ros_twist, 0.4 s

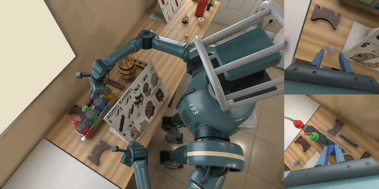R 597 -65 1026, 41 22 -88, 46 -89 0, 21. L 387 194 893, 36 -10 -93, -31 -95 -1, 48. Base. Camera 265 305 1766, 8 -47 -88, -99 -12 -3

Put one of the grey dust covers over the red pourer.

right_twist: {linear: {x: -0.001, y: -0.001, z: 0.000}, angular: {x: 0.00, y: 0.00, z: 0.00}}
right_gripper: {position: 0.000}
left_twist: {linear: {x: 0.024, y: -0.010, z: -0.067}, angular: {x: 0.00, y: 0.02, z: 0.00}}
left_gripper: {position: 0.048}
cmd_vel: {linear: {x: 0.000, y: 0.000}, angular: {z: 0.000}}
